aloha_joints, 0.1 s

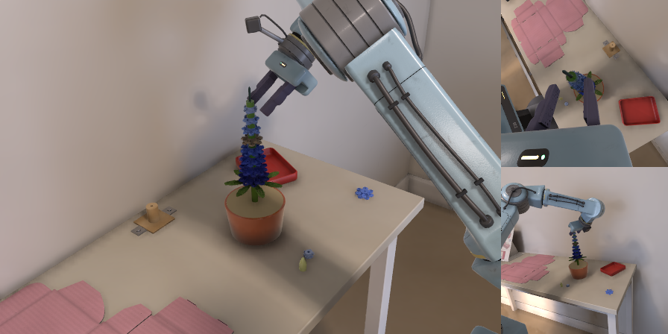R joints -5 45 -58 85 36 127 8, 614 -130 272, 33 70 -64, 91 -41 1, 40. Torso joints 429. Camera 64 521 665, 56 -64 -53, -77 -64 -4
[-0.081, 0.794, -1.011, 1.492, 0.625, 2.210, 0.138, 0.55, 0.429]

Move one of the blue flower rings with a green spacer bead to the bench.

[-0.119, 0.795, -1.027, 1.504, 0.652, 2.192, 0.161, 0.55, 0.429]
